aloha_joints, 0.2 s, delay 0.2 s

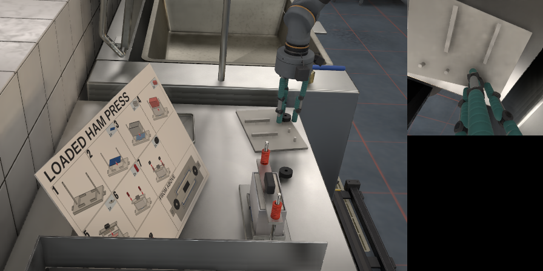R joints 48 -22 43 105 -9 37 -106, 498 -284 25, 0 0 -100, 94 -34 0, 37. Torso joints 797. Base. Camera 801 899 706, -5 -84 -54, -100 3 5
[0.842, -0.377, 0.750, 1.840, -0.160, 0.643, -1.855, 0.29, 0.797, 0.000, 0.000, 0.000]

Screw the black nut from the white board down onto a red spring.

[0.842, -0.377, 0.745, 1.840, -0.162, 0.649, -1.857, 0.22, 0.797, 0.000, 0.000, 0.000]
